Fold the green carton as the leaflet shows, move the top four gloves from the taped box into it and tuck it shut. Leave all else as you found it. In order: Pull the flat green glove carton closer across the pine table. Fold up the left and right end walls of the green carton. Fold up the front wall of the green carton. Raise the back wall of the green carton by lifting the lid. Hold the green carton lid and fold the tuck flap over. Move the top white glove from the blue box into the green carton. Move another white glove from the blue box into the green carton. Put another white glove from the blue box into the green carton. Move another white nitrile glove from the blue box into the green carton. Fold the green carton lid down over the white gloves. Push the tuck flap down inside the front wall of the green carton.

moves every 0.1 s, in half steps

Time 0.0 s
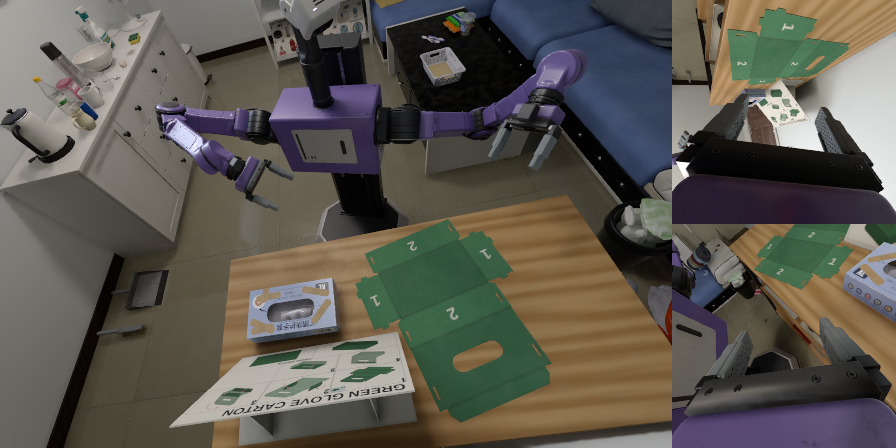C556 R431661387578557476460516410094e332635463 L577649378450559436554464424094e586686457

hold
R500496500 L500496500
R500486500e500486500 L500486500e500486500
R500472500e500472500 L500472500e500472500
R500458500e500458500 L500458500e500458500
R499446502e500452500 L500446500e502450497
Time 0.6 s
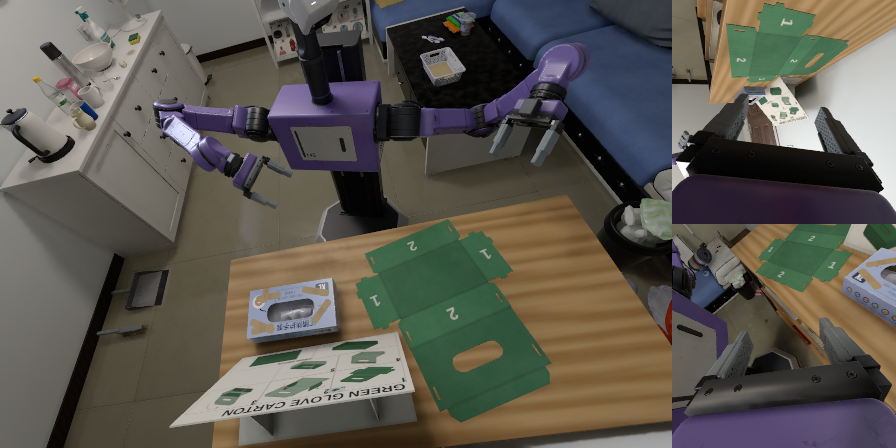C556 R431657387578557476460516410094e332631463 L577645378450559436554464424094e586682457

R500438500e502446501 L500438500e503442495
R500442500e502446501 L500440500e502444497
R500448500e500448500 L500446500e500448500
R500450500e500450500 L500450500e499450502
R500450500e500450500 L500450500e500450500
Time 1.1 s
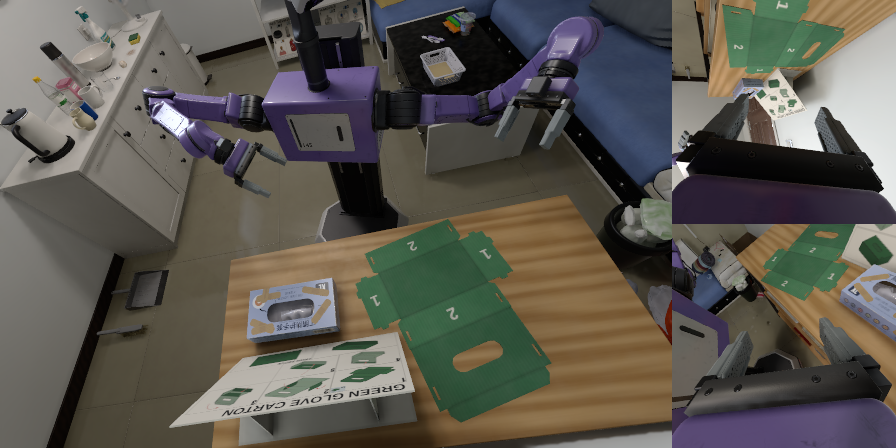C556 R431645387578557476460516410094e333619463 L577633378450559436554464424094e587670456

R500450500e500450500 L499450502e500452500
R500450500e500450500 L500450500e500452500
R500450500e500450500 L500452500e499452502
R500452500e500452500 L500454500e499452502
R500454500e500452500 L500454500e499452502
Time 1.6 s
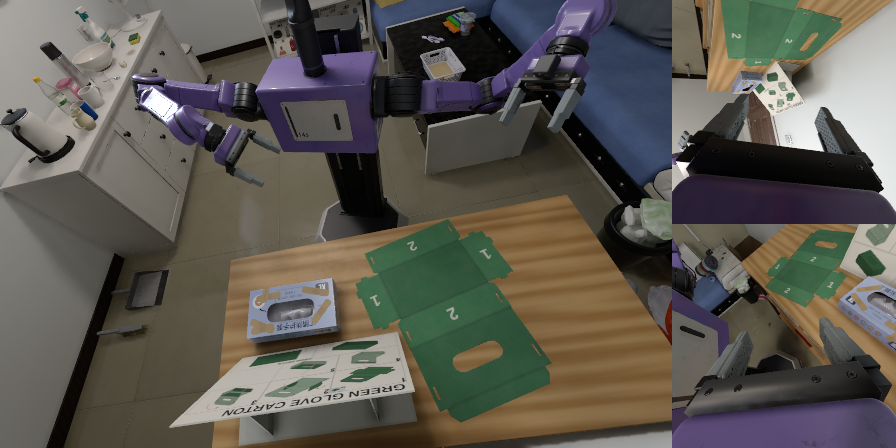C556 R431633387578557476460516410094e333608463 L577621378450559436554464424094e587659456

R500452500e500452500 L500452500e500452500
R500452500e500452500 L500452500e500452500
R500456500e500454500 L500456500e499456502
R500466500e498458499 L500466500e494462506
R500480500e498472499 L498480499e494476506
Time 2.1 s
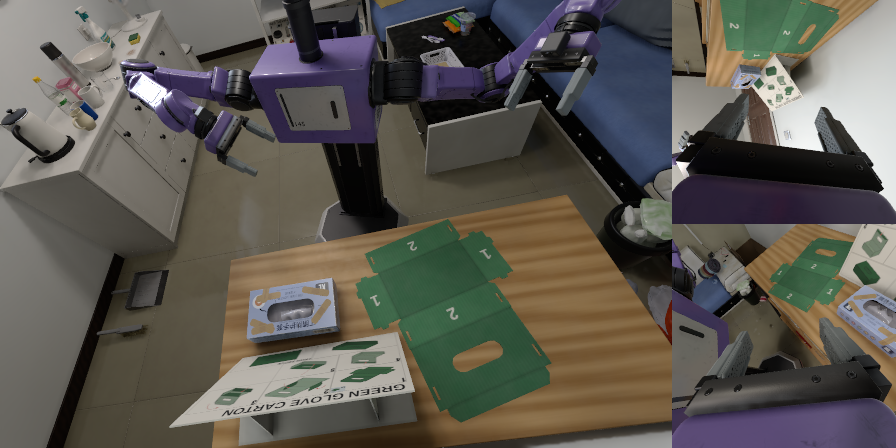C556 R431623387578557476460516410094e333597463 L577611378450559436554464424094e587648456

hold
hold
hold
R500498500 B500500502
B503500510
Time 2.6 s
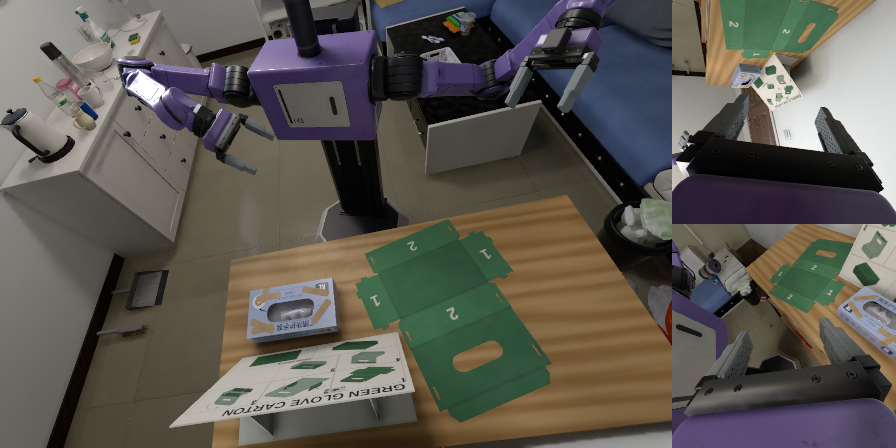C556 R431622387578557476461516410094e332596463 L577610378450559436554464424094e586647457

B507500524
L502500501 B511500540
B514501553
B516501563
R503500499 L503500502 B518501569
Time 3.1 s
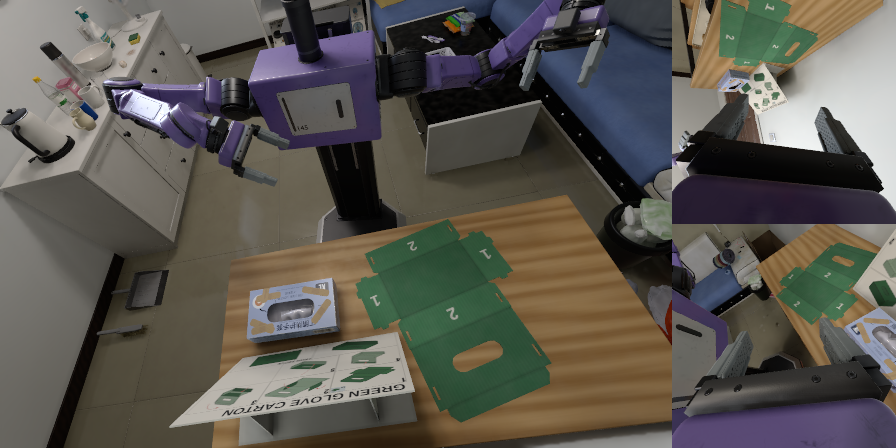C556 R446622375581557491478516404094e334596436 L591610393462559428567464435094e586647471

B519501571
B519501571
B518501568
B517501561
B514501550
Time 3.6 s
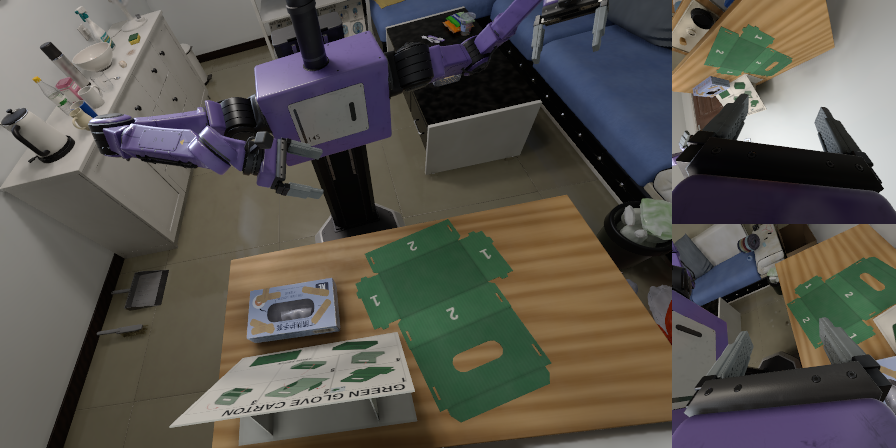C556 R469622364581557511502516401094e346596394 L605610417481559421581464454094e580647491

B510501537
L498498499 B506500522
R496498502
L497498498
hold
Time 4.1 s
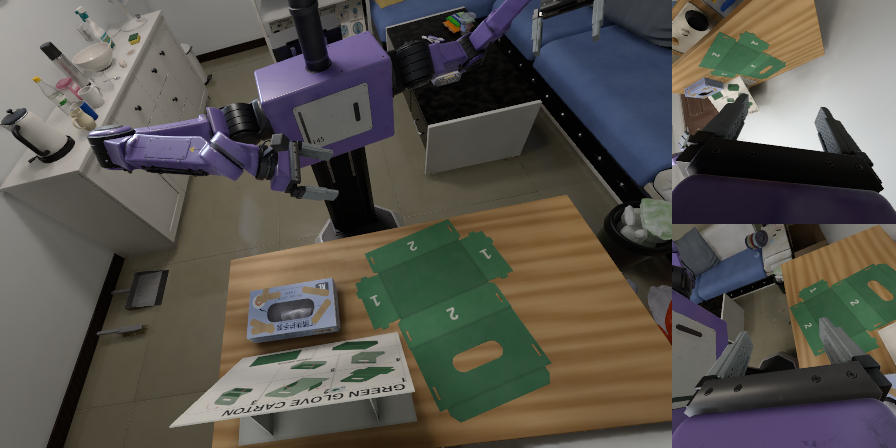C556 R474622362581557515508516402094e351596383 L607610423486559420583464458094e578647497

hold
hold
hold
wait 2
L501500498
L505506487501498498500
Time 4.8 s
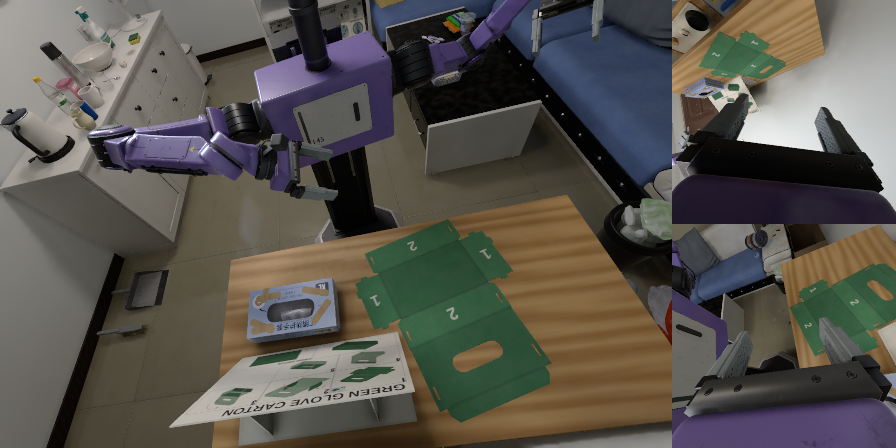C556 R474622362581557515507516402094e351596383 L607610422486559420583464458094e578647497

L513514468505496496500
L521524447507496492500
L528534426510494487500e520486486
L531544405512492484500e523482483
L531554386512492479500e528478479
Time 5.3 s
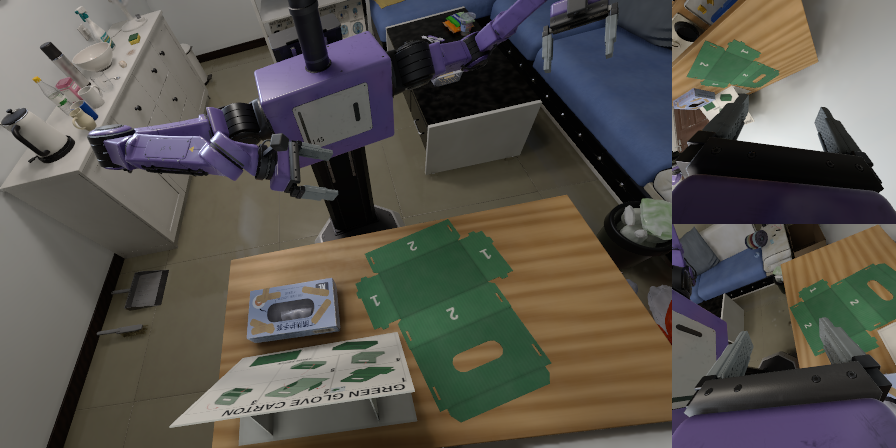C556 R474622362581557515507516402094e351596383 L611616410493564423582460459094e581645494

L524562369509494475500e532478472
L513572356507498472500e533478466
L499578345503500467500e534476460
L480586341499506465500e533476462
L460592344494512462500
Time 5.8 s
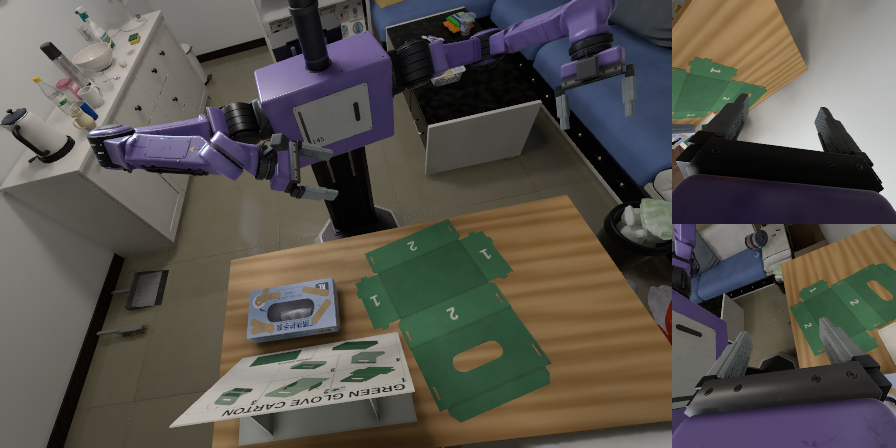C556 R474622362580557515507516402094e351596383 L613632378508568427572446458094e589639486

L444596355489522455500
L441594377484530440500
L452582406479540416500
L471558442477546395500
L489532475482548379500
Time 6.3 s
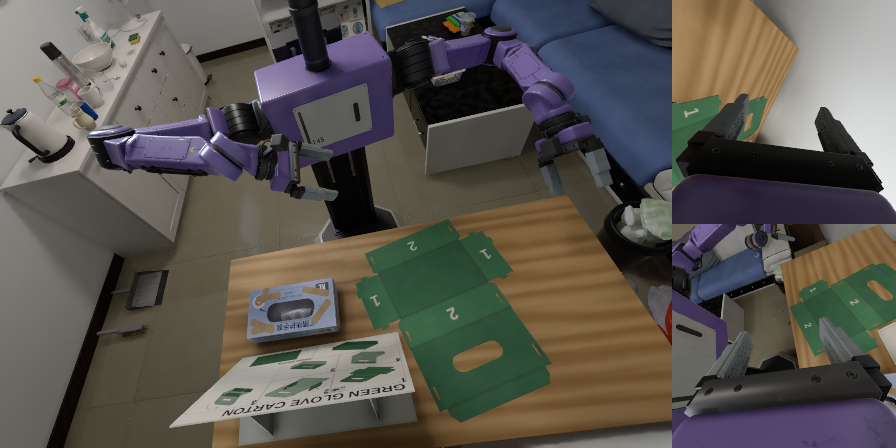C556 R474622362581557515507516402094e351596383 L604651352521551416524414454094e593636481

L497510501488544371500
L498496515494540370500
L494490522498534374500
L487492527501530381500
L480496528503526389500
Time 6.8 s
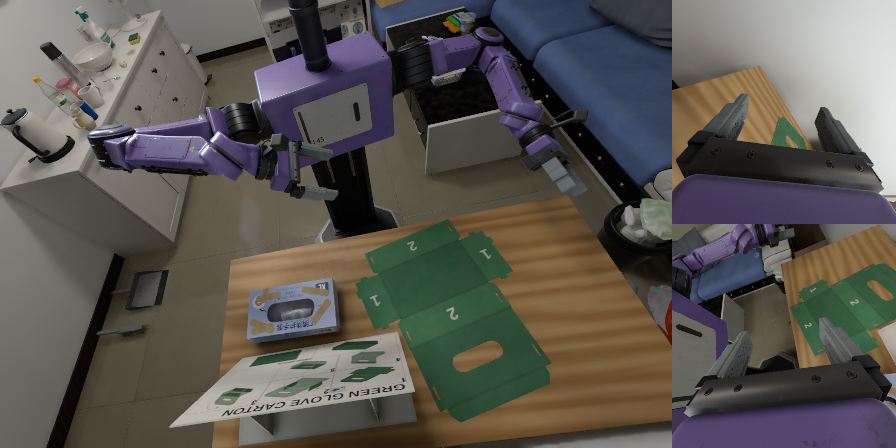C556 R474622362581557515507516402094e351596383 L603652354528520406430437466094e586641490

L472500525506524400500
L469502522506520413500
L471504518507518428500
L473504515506514441500
L480506511505510455500
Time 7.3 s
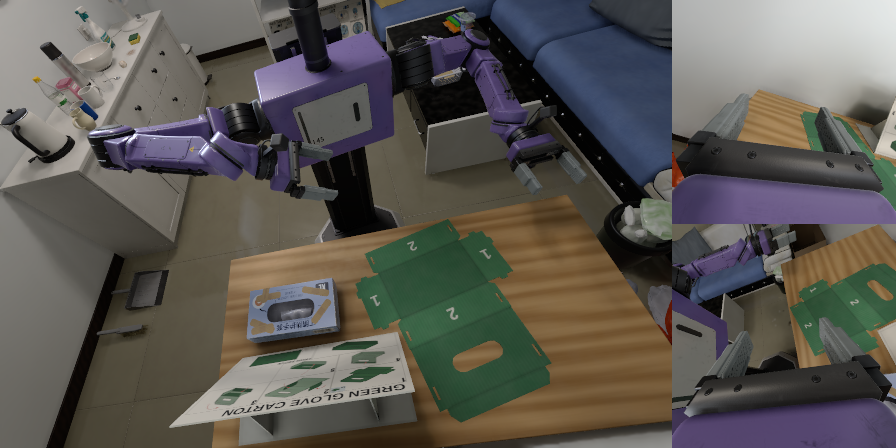C556 R474622362581557515507516402094e351596383 L596652359521507403402496478094e580644497

L487504506502506471500
L494502503501504487500
hold
hold
hold
L498498499501500498500
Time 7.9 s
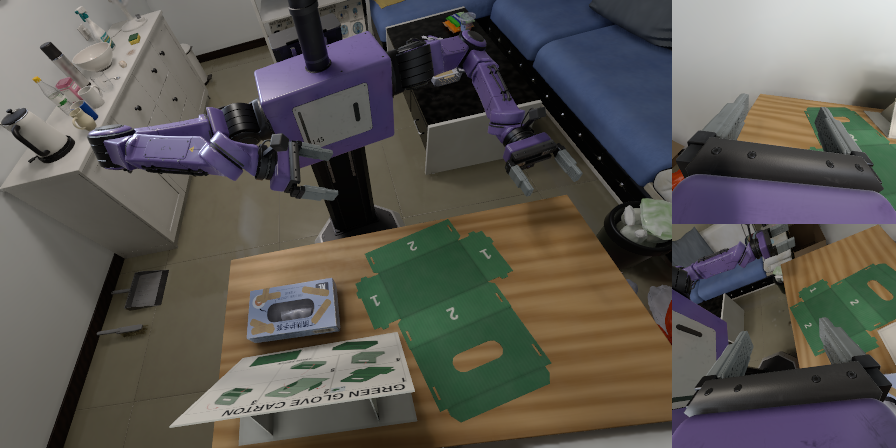C556 R474622362581557515507516402094e351596383 L595653360519505402402509481094e578645498

L489492496500506488500
L468482487501518466500
L438470476502536432500
L404470470505554399500
L374484474504568371500e538464473
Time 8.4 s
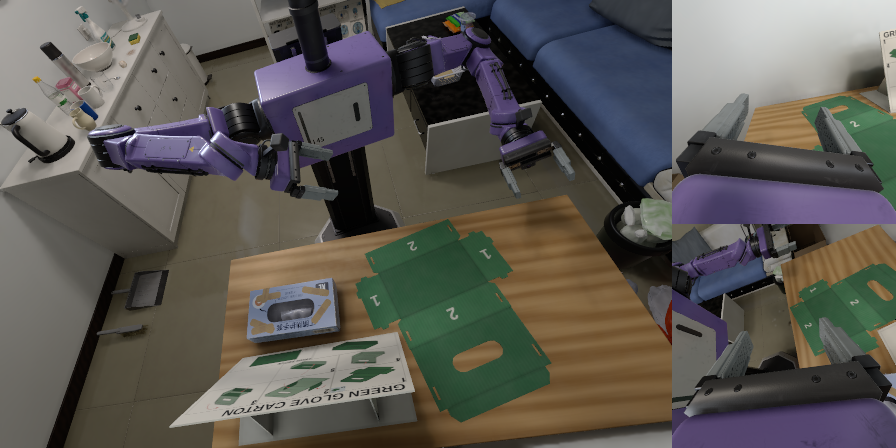C556 R474622362581557515507516402094e351596383 L585648357502502400410543499094e581642496

L359514484506580349500e540466466
L366552501509588335500e542462459
L394584516513590328500e542462455
L437602526516588332500e539464451
L482602527516578343500e535470451
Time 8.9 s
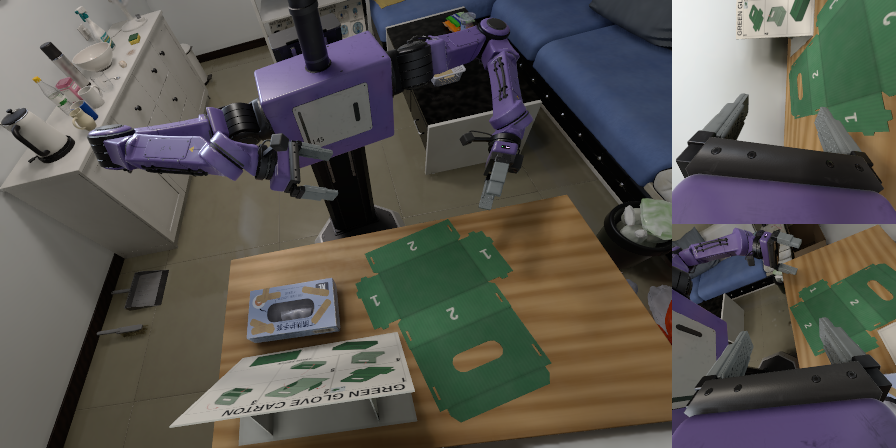C556 R474622362581557515507516402094e351596383 L559660358459537416523593530094e590634487

L517586523515566366500e530470455
L532562516512550394500
L532538509509534427500
L520518505507518460500
L511506501503506483500
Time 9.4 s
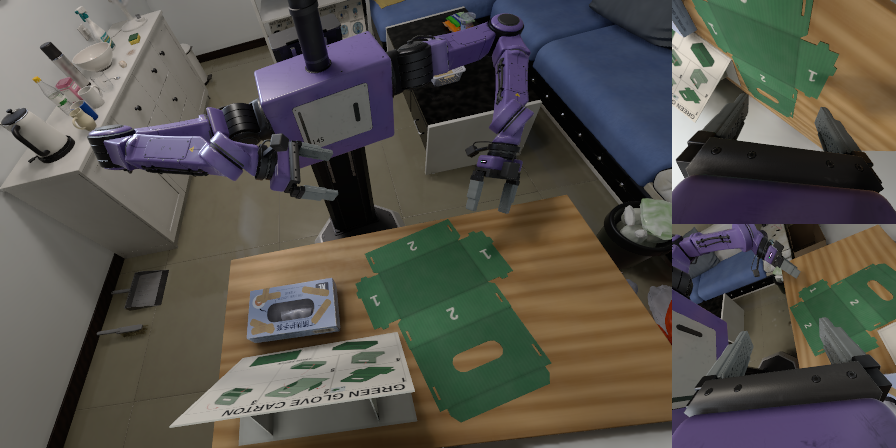C556 R474622362581557515507516402094e351596383 L564673361474570434588545513094e595629480

L502502501
hold
hold
hold
R501500498
R502504492497502501500
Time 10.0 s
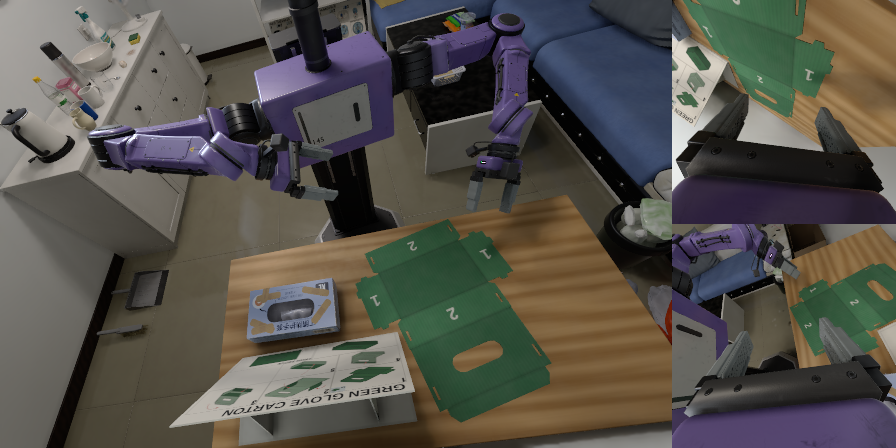C556 R474622362581557515507516402094e351596383 L564673361475571434589544513094e595629479

R504510481491504504500
R504516468485508505500
R506520453477512508500
R508524438472514509500e514480492
R510522425463516509500e520476489
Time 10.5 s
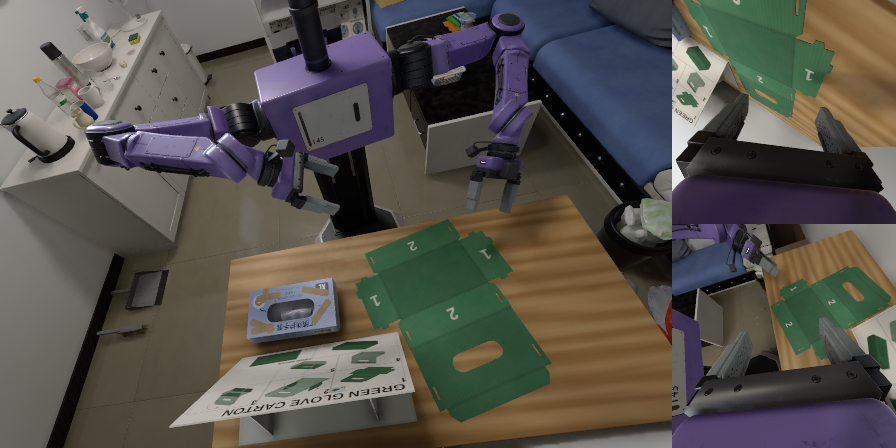C556 R475626353578563500500501400094e353592382 L564673361475571434589544513094e595629479

R514520416457516510500e524470486
R516512408449516508500e529464489
R519506407445512508500e535460488
R524496410440506505500e538458490
R532488417436500503500e544456488
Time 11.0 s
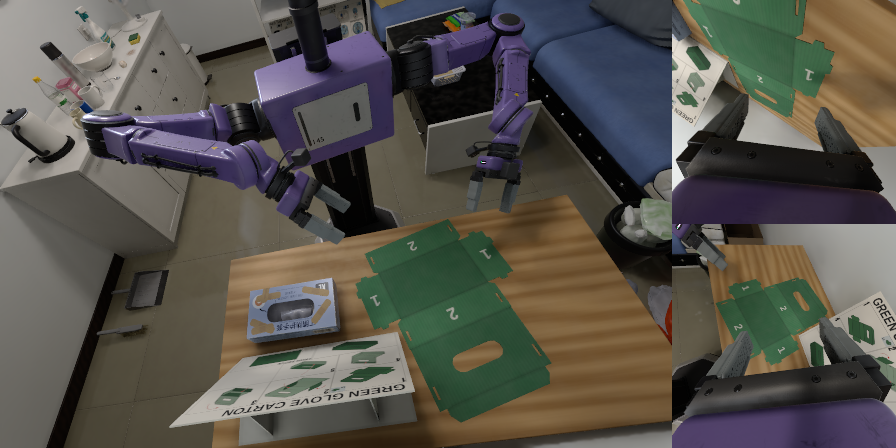C556 R479628332573561468492461408094e360585379 L564673361475571434589544513094e595629479

R541482429435490502500
R549480447434482503500e553454489
R556482467435470504500e556454491
R561492491438460508500e560454493
R562506512444452514500e562458492
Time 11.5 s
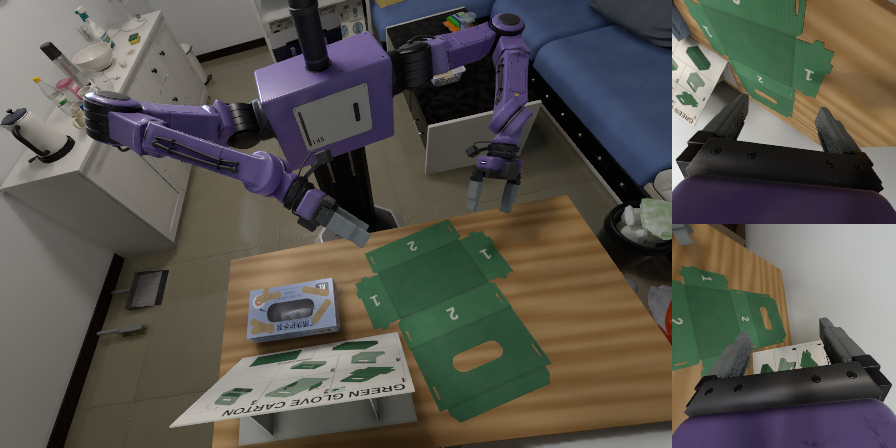C556 R489625323577546457507425434094e372575376 L564673361475571434589544513094e595629479

R557524530449446521500e564462493
R547544543456442528500
R534564549461440535500
R517582551466440543500e565472498
R498592545469442549500e565476498
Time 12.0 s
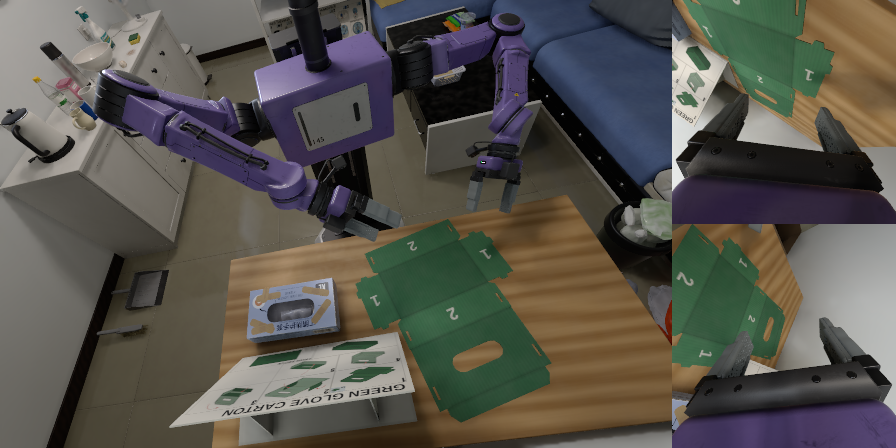C556 R499635332582553476547416475094e387567375 L564673361475571434589544513094e595629479

R477600535473448556500e562478501
R462600522475454560500e563480503
R448594510475460560500e560482504
R441584499476464558500e554486506
R438570488477470556500e550488505
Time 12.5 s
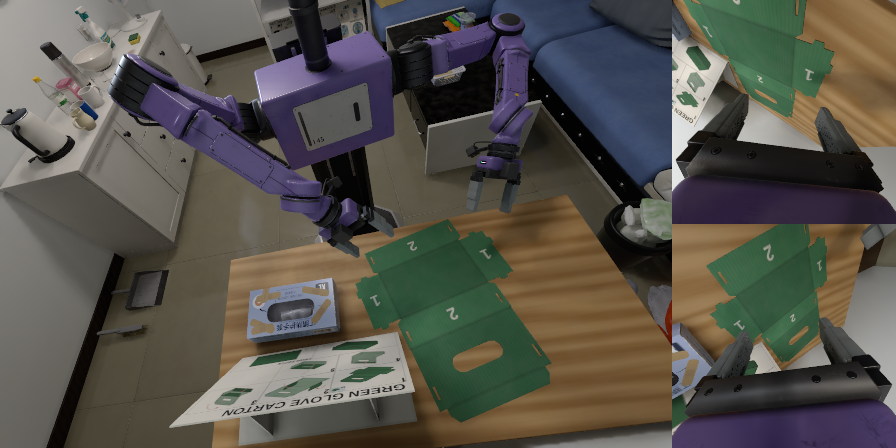C556 R490658336554583489584447515094e400563375 L564673361475571434589544513094e595629479

R439558481478476550500e545490505
R444544477480482544500e540492507
R452532475482486536500e534492505
R462522478486490529500e527496506
R472514484490494522500e520496505
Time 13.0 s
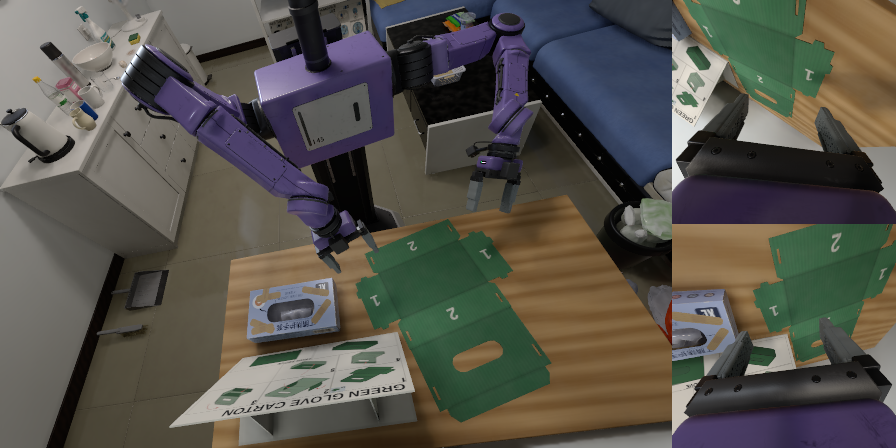C556 R479667332529594483592477531094e408561376 L564673361475571434589544513094e595629479

R484508491493496512500
R493502496
hold
hold
hold
R501520503498500503460 L499508502513498494460
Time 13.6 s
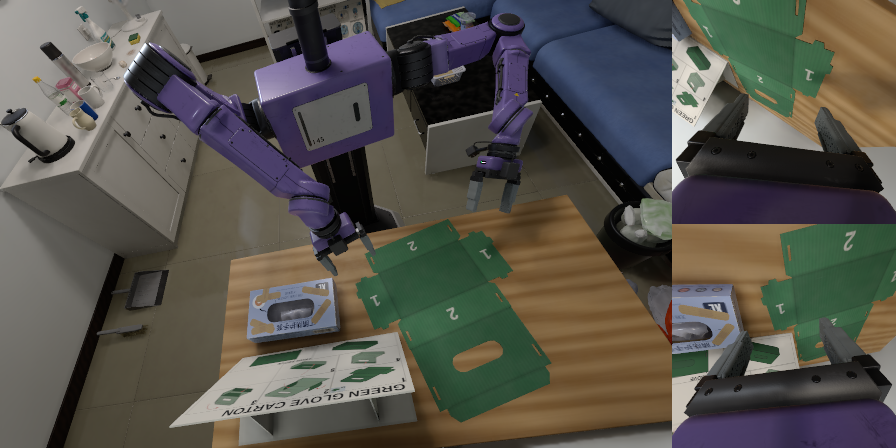C556 R477667331526595481592481533094e409561376 L564673361475571434589544513094e595629479

R501540505496502507460 L498516503526496487460
R503556506497502510469 L496522502535494483460
R505558507498500508500 L499524502539492481500
R503558506500500509500 L498524503539492481500
R500558504500500507500 L497526505537494480500
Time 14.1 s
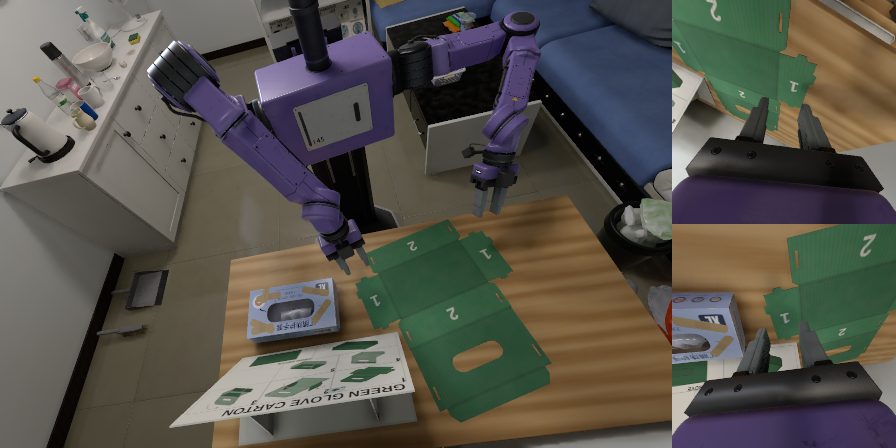C556 R478677332521596479593487533042e421563375 L564677362485585450592530524042e600623466

R496558502502500508500 L499538506536494481500
R497558501505500507500 L500552504537496484500
R496558500507500508500 L502568504532496488500
R497556498508500507500 L505578503527500493500
R496552500508498507500 L505570503518500497500
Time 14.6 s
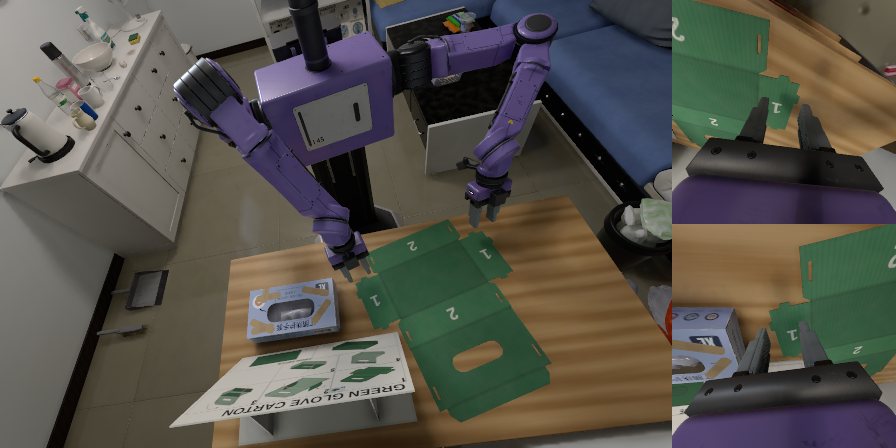C556 R477691332514598483594492532042e430569370 L564690363499597476594509533042e602619449

R496544500 L505554503512500500500
R497528501503500502500 L502530504
R498512499502500501500
hold
hold
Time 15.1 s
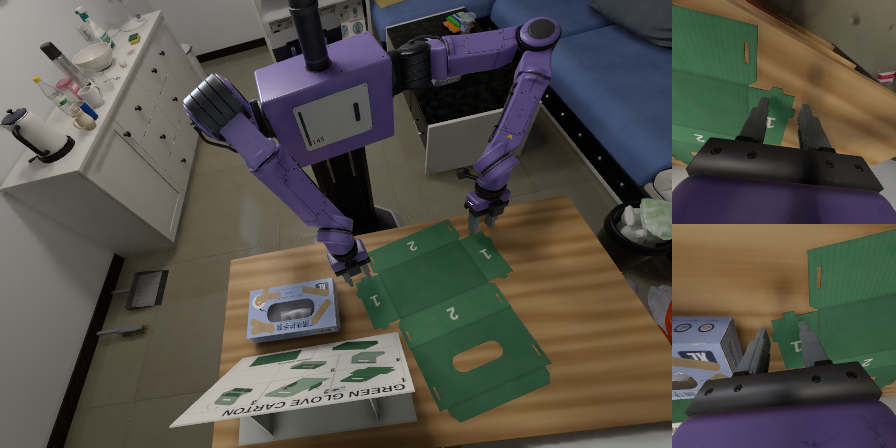C556 R477697332512598486594493533042e432574367 L564697363499598481594508534042e601619445

hold
Re491502495
Re473508482
R499500502e453516469
Re439526458
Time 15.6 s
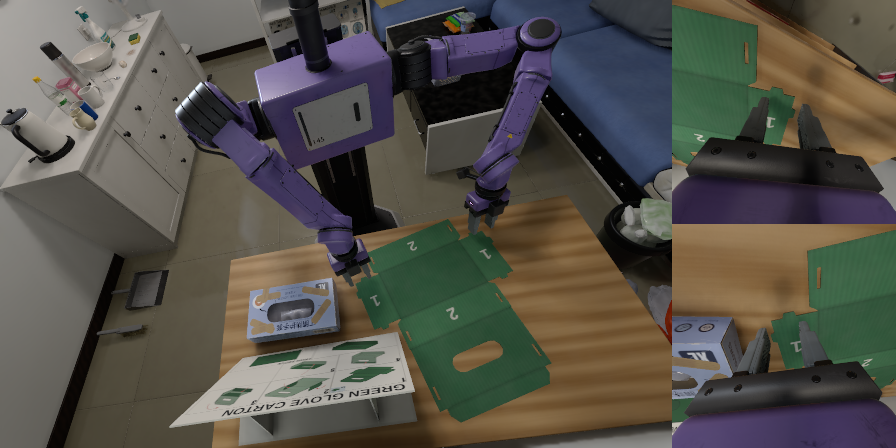C556 R477697332512598486594493533042e428575364 L564697363499598481594508534042e602619445

R500500500e427538451
Re419550449
Re413564450
Re414576453
Re416590457
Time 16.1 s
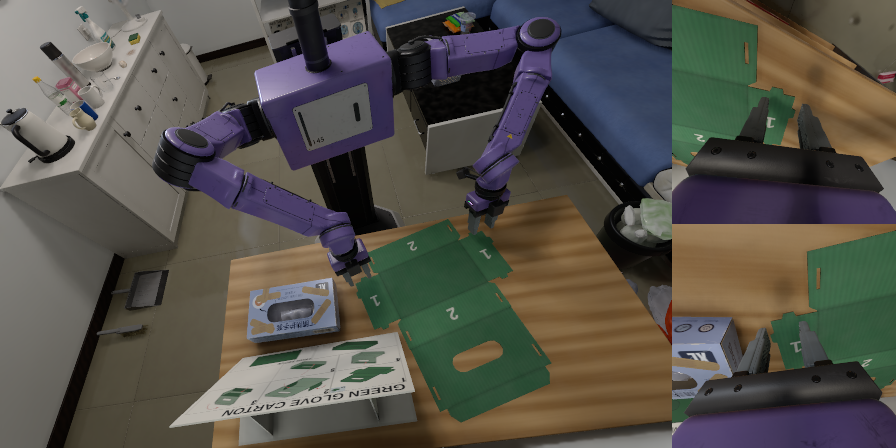C556 R477697333512598486594493533042e410587353 L564697363499598481594508534042e602619445

Re420596463
R499498497e436586475
Re461554487
L500500500
hold
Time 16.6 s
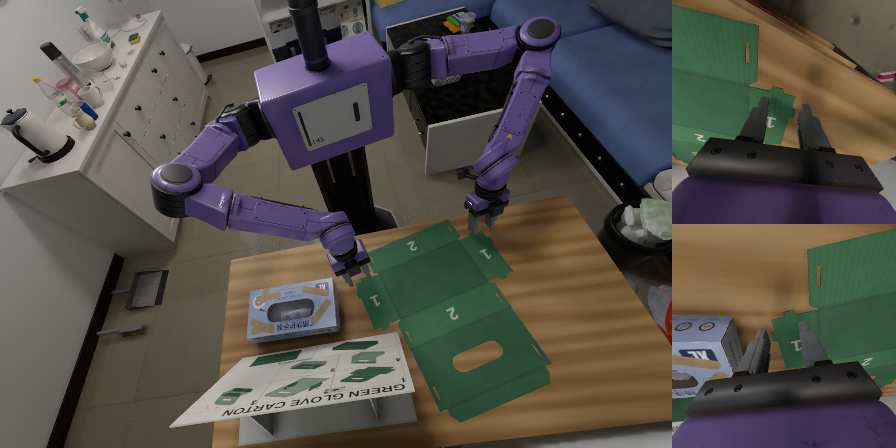C556 R477697332512598486594493533042e398602348 L564697363499598481594508534042e602619445

R500500500
hold
R498502499 L498500499503500499500
R500516500508500502500 L498514499510502503500
R501534498519498506500 L498532496519502506500
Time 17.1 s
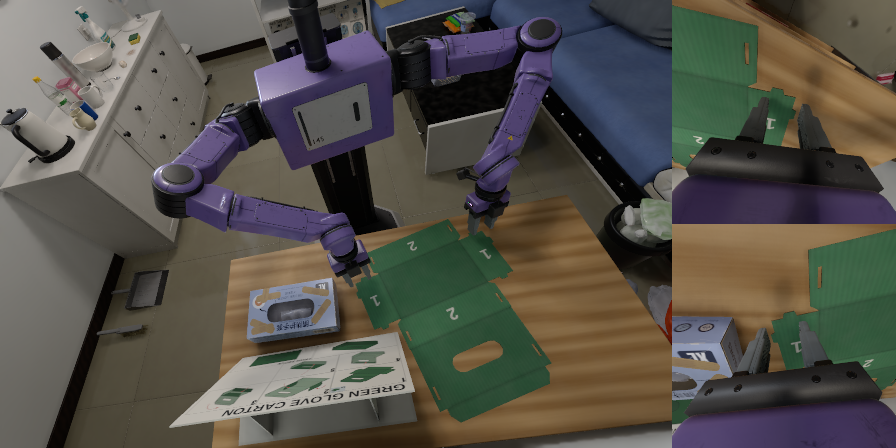C556 R477698332512598487594493533042e398602348 L564698363499599483594507534042e601618444

R502544497525498509500 L499542497525502509500
R502540497523498508500 L499540497525502509500
R501530498516498504500 L500530500517500507500
R501520503 L497520501508500502500
R504512505 L493512500
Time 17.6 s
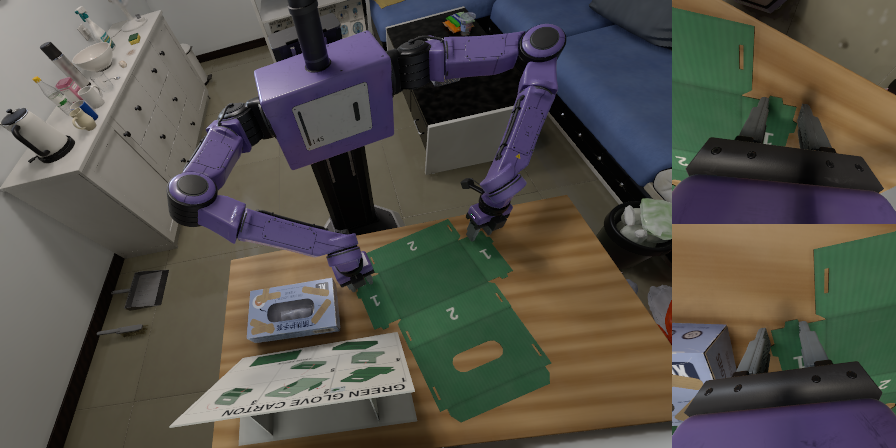C556 R477705332507600502594493534042e402608346 L564705362494600497594507534043e600618434

R510512506 L488512498
R512510507e508512498
L488510498
R510510506 L488510498
hold
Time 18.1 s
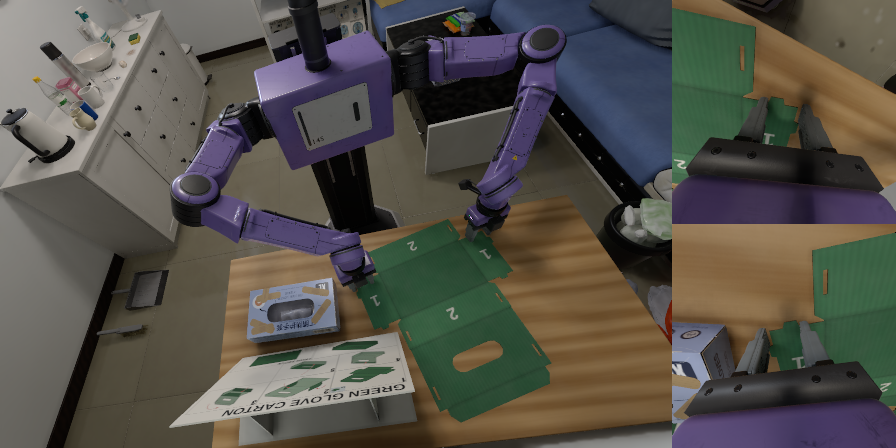C556 R478705332505600501594495534044e404609346 L564705362496600499594504534044e600618433

hold
R509506517503504495500 L493506505498502508500
R507504532503506495500 L494502515498504508500
R507504560502508497500 L500502532499506506500
R506504582502512497500e503486502 L506502550500508504500
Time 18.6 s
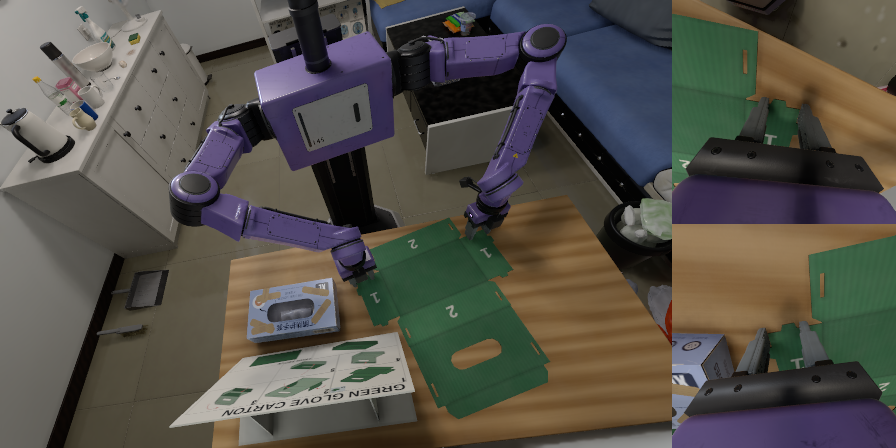C556 R478705337505600501595495531043e404607346 L564705365495600498595506530043e600618435

R509504602502514497500e508484502 L513502558501510503500
R510504603502514497500e517484503 L516502560500512504500
R513504602502514497500e521482503 L516502557501514503500
R513504602504514498500e530484503 L517502556499514502500
R512504604504514498500e535484504 L516502557499512502500
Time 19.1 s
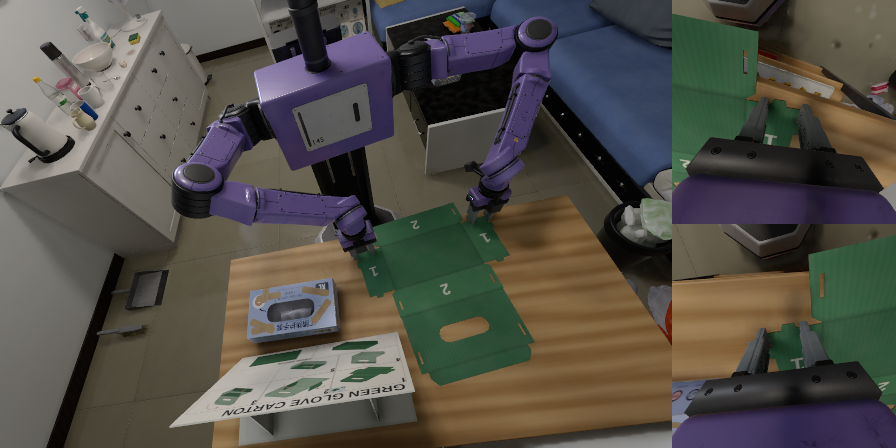C556 R480705358505600500598495521043e409602347 L568705377494600498598506521043e602621449

R514504605504514498500e539484504 L516502557501512503500
R514504605504514498500e545488505 L516502557501512503500
R515502598504514498500e549490507 L514500556502512501500
R513502586505512496500e543490509 L510500547502510501500
R509502565503510495500e531496506 L509500537501508503500
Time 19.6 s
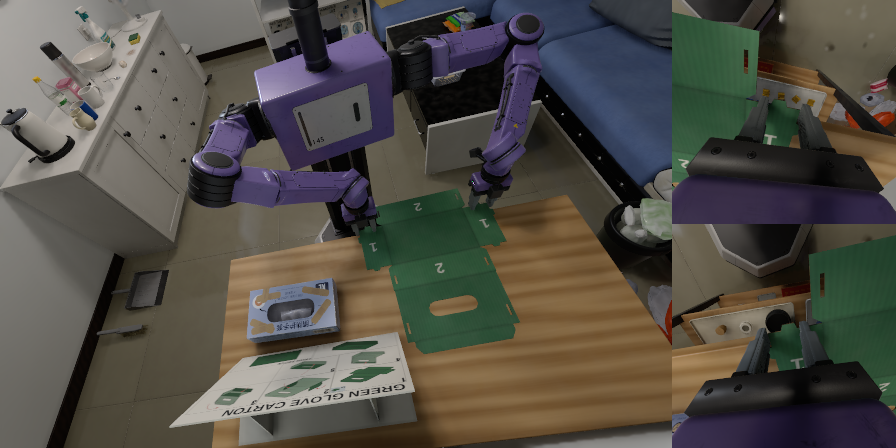C556 R483705378505600500599495512043e419599349 L572705389493600500599507513043e600624464

R500502539503506490500 L509500521499506506500
R493500517502502485500 L510500510498502512500
R491502504503500479500 L508502502498500520500
R496504502504500477500 L503502499498500524500
R505502503504500481500 L494502499
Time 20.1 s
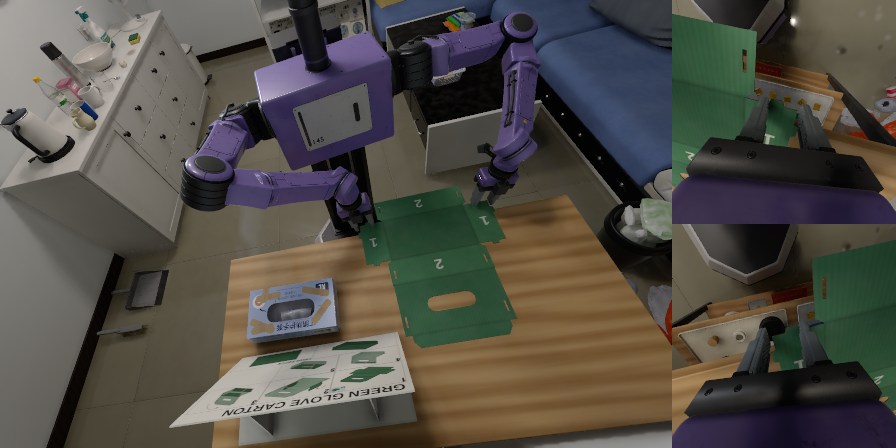C556 R482706381518598502598482510042e415600348 L573705390481598498598519511042e599626470

R512500502 L488500500
L488500500
R506500501 L493500500499500502500
L496500500
hold
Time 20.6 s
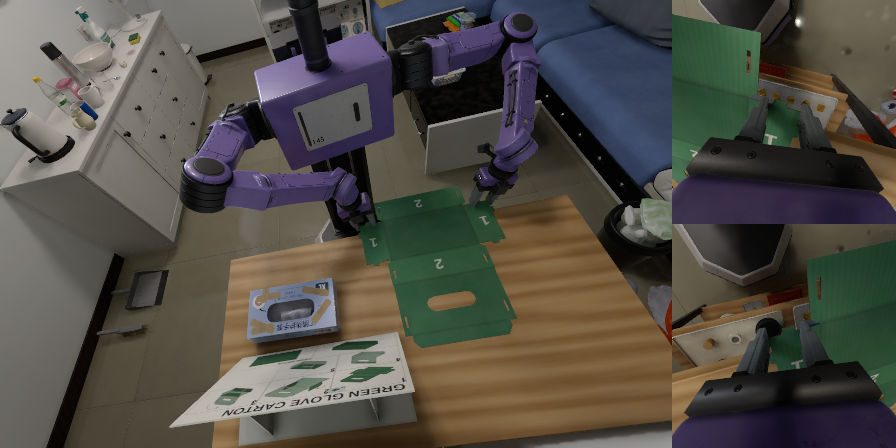C556 R483705381520598502597480510043e414600348 L572705390479598498597521511043e599626470

hold
R503494499 L494496499
R503488499501498498500 L494490499500498500500
R504482498 L492484498
R504480493 L492480493
R509476473e480492502 L494478471
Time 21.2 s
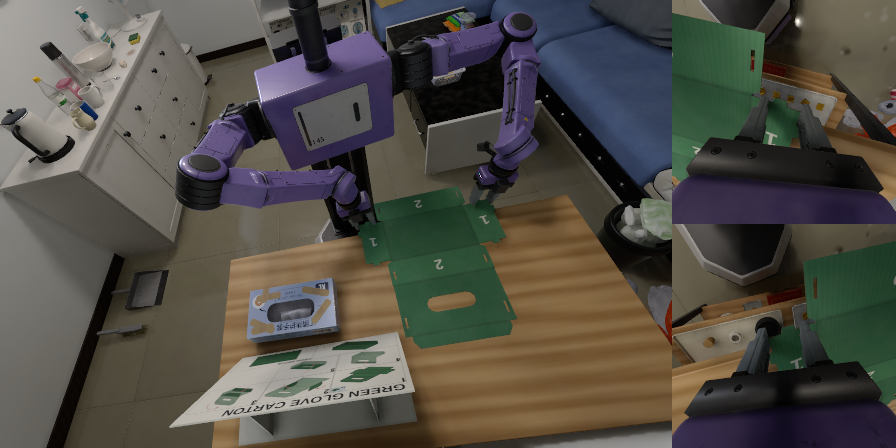C556 R483703380520598503597480511043e413599348 L572702390480598498597520512043e599626470

R515474449498500499500e474494501 L497476445
R523470423e468494500 L497472417
R528468410e472498500 L493466404501502503500
R534462416500500496500e477498500 L485462409500502504500
R541458432501500494500e488500500 L476458422499502506500
